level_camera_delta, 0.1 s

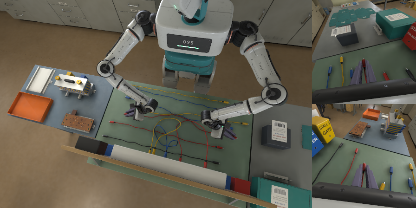R -303 1046 339, -71 71 6, 8 0 100, 13. L 334 1039 178, 66 71 -26, -36 0 -93, 13. Base. Camera 1096, -10 93 36, 99 11 0

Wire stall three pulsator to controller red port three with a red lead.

R508473497500486500487 L490465508500518500488 B500500500
